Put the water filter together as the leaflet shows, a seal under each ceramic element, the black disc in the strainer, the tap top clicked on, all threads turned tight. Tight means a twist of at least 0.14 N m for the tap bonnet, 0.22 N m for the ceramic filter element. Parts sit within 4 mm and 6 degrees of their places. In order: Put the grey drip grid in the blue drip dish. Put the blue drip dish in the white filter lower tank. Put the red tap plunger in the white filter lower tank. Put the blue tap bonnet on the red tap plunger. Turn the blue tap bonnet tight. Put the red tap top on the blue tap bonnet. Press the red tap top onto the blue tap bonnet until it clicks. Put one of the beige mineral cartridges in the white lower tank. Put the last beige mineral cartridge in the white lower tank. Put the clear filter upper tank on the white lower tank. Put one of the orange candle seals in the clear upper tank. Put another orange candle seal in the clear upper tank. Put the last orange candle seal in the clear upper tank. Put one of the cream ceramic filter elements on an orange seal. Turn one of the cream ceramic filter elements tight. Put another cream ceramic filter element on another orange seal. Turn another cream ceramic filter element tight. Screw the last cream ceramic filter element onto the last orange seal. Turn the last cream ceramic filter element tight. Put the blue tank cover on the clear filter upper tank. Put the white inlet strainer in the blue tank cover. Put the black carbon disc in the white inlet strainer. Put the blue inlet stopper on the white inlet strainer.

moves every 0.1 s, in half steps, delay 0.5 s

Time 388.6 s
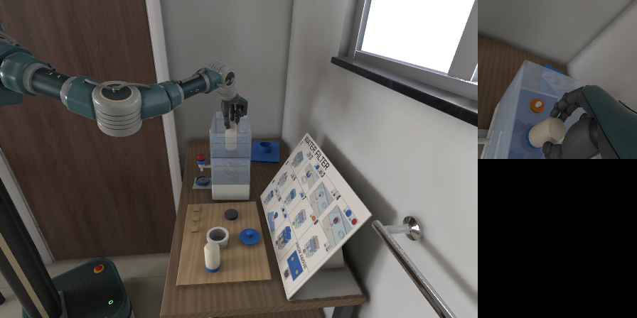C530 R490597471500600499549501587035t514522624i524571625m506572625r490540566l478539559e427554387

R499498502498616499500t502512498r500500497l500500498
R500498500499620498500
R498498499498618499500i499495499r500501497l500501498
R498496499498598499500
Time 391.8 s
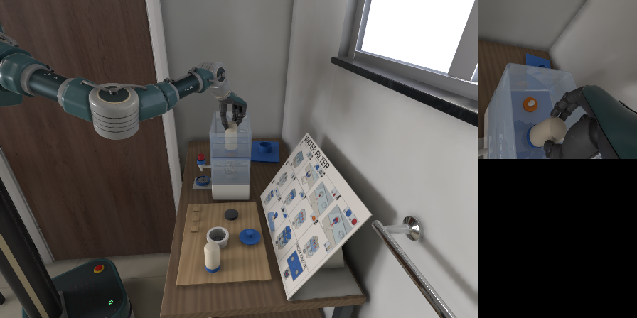C530 R489597471500600499581500559034t514523624i524571625m507572625r490540562l479539556e427555386

R498498499498610499500
R496498499498586499500
Rt501506499i500498499m500497499
R496496499498490499500t501500500i500501500m500499500r500499501l500499501e502494492
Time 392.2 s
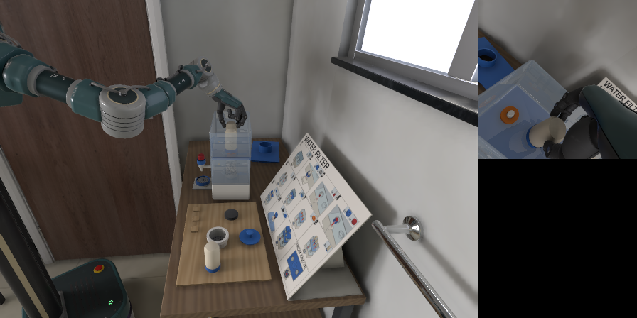C530 R490597471500600500598500482034t515523624i524571625m507572625r491540559l479539554e428558398

R496496499500442500500t500499500m500501500
R496498499500406500500t500498500i500501500m500502500
R496500501499386502500t499498500i500502500m500503500e499492398
R496500501499380502500i500502500
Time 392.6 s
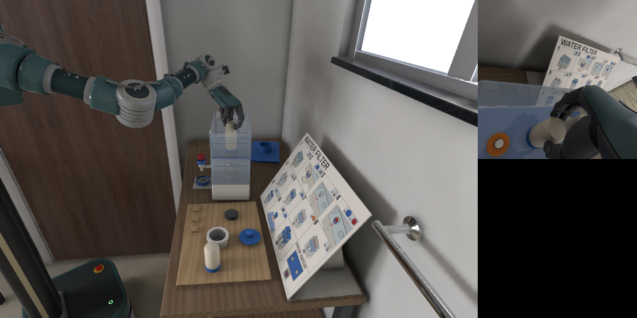C530 R490597471501600499578499438034t514522624i524571625m507572625r491541558l479540552e427559415

R496500501502384501500m500501500
R495498503502392501500t500499500i500501500r500500502l500500502e494480442
R495496503502400501500i500501500
R498496501502406501500
